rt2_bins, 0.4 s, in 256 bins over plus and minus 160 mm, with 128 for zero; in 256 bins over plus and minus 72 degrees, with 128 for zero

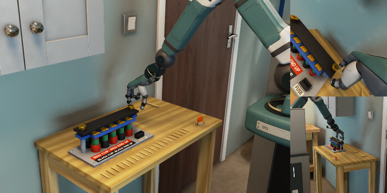R 150 -543 119, -2 -1 -100, 16 -99 0, 22, tips 15 23 124, 14 77 126, 7 44 74. Base. Camera 1068 295 628, -71 -61 -35, -66 75 2

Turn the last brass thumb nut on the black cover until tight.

0 136 145 128 128 128 131 208 128 128 128 128 123 127 128 128 128 128 128 128
